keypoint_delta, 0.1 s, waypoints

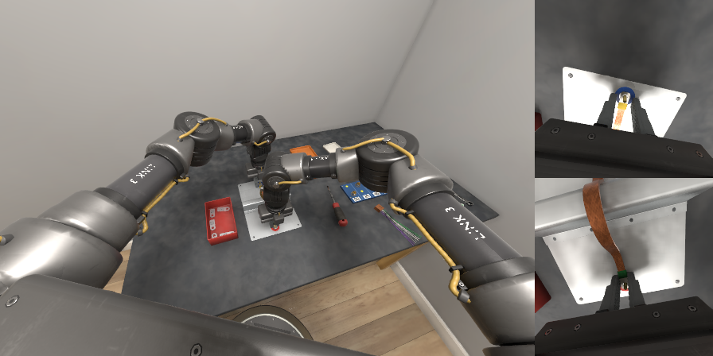R 26 616 331, 0 100 2, 95 0 30, 14. L -32 616 530, 1 100 -2, 96 0 28, 26. Base. Camera 630, 0 74 68, 100 0 0

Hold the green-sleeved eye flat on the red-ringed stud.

R501500499511500506485501498 L500482499500500502500500502 B500500501
